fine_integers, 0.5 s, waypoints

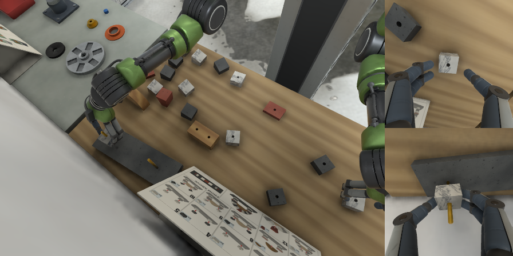R 679 -286 83, 40 9 -91, -19 98 1, 38, tips 0 -27 144, 12 28 146, -12 28 146. L 351 400 64, 0 0 -100, -31 95 0, 57, tips 0 38 146, 12 -37 147, -12 -37 146. Base. Camera 649 176 739, -23 -36 -91, -66 74 -13
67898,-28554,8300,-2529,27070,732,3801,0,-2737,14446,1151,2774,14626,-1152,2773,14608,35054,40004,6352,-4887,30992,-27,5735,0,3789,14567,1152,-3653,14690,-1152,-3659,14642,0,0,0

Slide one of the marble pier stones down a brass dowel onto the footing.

67825,-28524,4989,-2635,26990,740,2308,0,-1137,14046,1152,1374,14326,-1152,1373,14308,35046,40028,6328,-4888,30990,-28,5801,0,3845,14575,1151,-3677,14693,-1151,-3669,14681,-16,0,0
